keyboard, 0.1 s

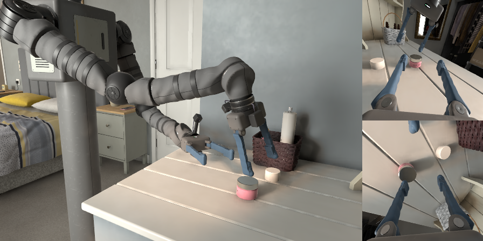R 223 280 687, 34 94 3, 80 -30 52, 85. L 116 302 779, 43 0 -90, -90 0 -43, 87. Camera 1120, 0 23 97, 100 -1 0

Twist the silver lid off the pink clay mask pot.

R> a4 f1 s2 i4 e7 j1
